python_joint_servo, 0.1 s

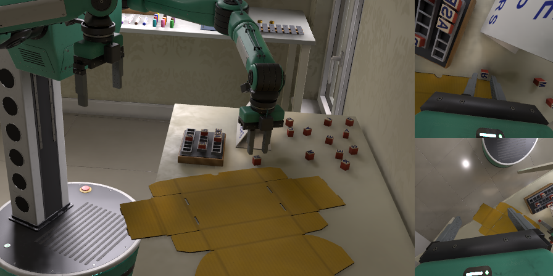R joints 127 69 -109 119 -71 98 -130, 459 -352 274, 0 0 -100, 0 100 0, 110. L joints 87 6 -97 59 91 -82 6, 709 -7 48, -1 0 -100, 73 69 0, 31. Torso joints 537. Base. Camera 1163 -1231 754, -39 79 -47, 88 47 6
right.servo_j([2.216, 1.203, -1.899, 2.083, -1.240, 1.702, -2.277])
right.gripper.move(0.110)
left.servo_j([1.510, 0.106, -1.693, 1.024, 1.588, -1.434, 0.105])
left.gripper.move(0.031)
torso.move(0.537)
base.move(0.000, 0.000, 0.000)

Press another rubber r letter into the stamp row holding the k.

left.servo_j([1.487, 0.103, -1.697, 1.010, 1.573, -1.418, 0.096])
